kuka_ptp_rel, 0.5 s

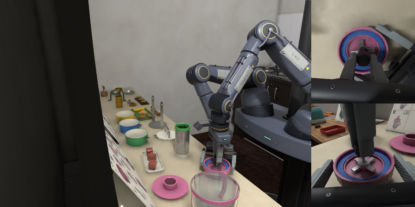R joints -6 82 1 113 142 77 -25, 453 88 45, 62 77 -14, 78 -63 0, 110. L joints -50 61 -52 102 37 43 153, 457 92 82, 0 0 -100, -23 -97 0, 24. Torso joints 513. Base. Camera 937 769 572, -30 -90 -31, -94 33 -3

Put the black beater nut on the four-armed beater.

R: PTP_REL {A1 0.08, A2 0.08, A3 -0.05, A4 -0.07, A5 -0.13, A6 -0.02, A7 0.10}
R: GRIP(94.8)
L: GRIP(0.0)
